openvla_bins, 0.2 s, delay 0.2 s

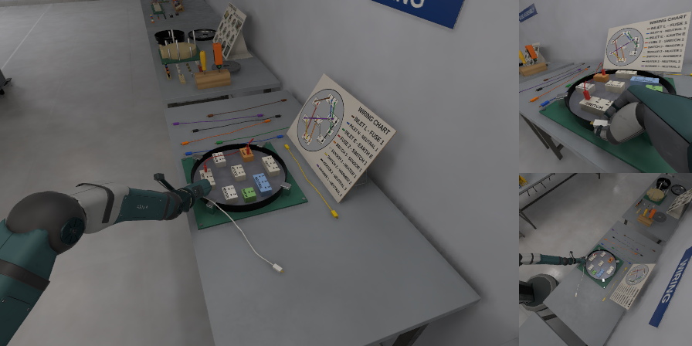R -218 54 1048, -35 9 93, 87 -33 36, 2, tips 16 35 124, 16 60 125, 6 44 68. Base. Camera 766, 0 -76 -65

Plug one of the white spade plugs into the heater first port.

129 114 115 126 130 118 0 129 135 125 130 121 125 128 129 126 128 128 128
